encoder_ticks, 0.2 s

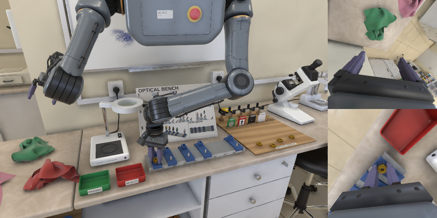R joints -30 -1 -86 81 74 -58 43, -84 85 50, 0 0 -100, 48 88 0, 26. L joints -41 17 33 129 14 -88 0, 191 592 257, 0 57 -82, -48 72 50, 94. Torso joints 578. Base. Camera -766 142 562, 91 -13 -39, -14 -99 -2
1701,2031,1068,2971,2894,1386,2533,26,1578,2240,2425,3515,2204,1046,2051,94,578,0,0,2048

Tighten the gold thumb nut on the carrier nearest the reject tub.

1701,2031,1068,2970,2893,1386,2534,41,1578,2240,2425,3515,2204,1046,2051,94,578,0,0,2048
